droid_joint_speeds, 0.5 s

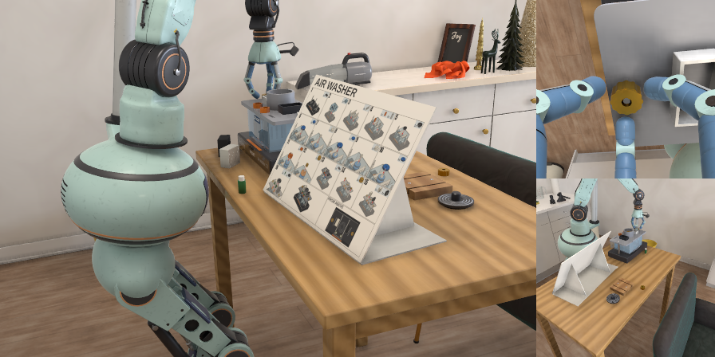R joints -40 14 115 -8 44 169, 314 269 164, 0 0 -100, -56 -83 0, 37, tips 0 -27 146, 22 13 146, -23 13 147. Torso joints 259. Base. Camera -182 -1335 496, 28 90 -34, 95 -31 -4

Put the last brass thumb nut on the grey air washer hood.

[0.01, -0.12, -0.08, 0.02, 0.19, -0.24, 0.72, 0.000, 0.002, 0.002, 0.002, -0.001, 0.000, 0.000, 0.000, 0.000, 0.000, 0.000, 0.000, 0.000]
